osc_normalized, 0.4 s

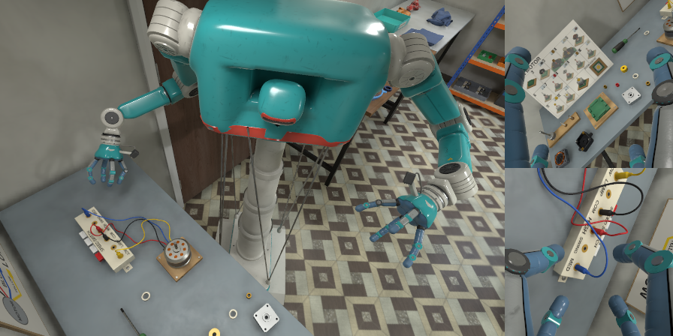R 138 -539 146, 71 -2 -71, 47 -73 49, 63, tips 0 -39 123, 38 0 123, 0 38 123, -38 0 123. L 348 256 378, 54 -75 -37, -77 -63 15, 126, tips 0 73 123, 73 0 123, 0 -73 123, -73 0 123. Base. Camera 650 -57 896, -66 1 -76, -9 99 8

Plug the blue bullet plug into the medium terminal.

[-0.126, 0.266, 0.072, -0.006, -0.001, 0.204, -0.01, 0.000, 0.000, 0.000, 0.000, 0.000, 0.000, 0.000, 0.000, 0.000, 0.000, 0.000, 0.000, 0.000, 0.000, 0.000, 0.000, 0.000, 0.000, -1.00, 0.000, 0.000, 0.000, 0.000, 0.000, 0.000, 0.000, 0.000, 0.000, 0.000, 0.000, 0.000, 0.000, 0.000, 0.000]
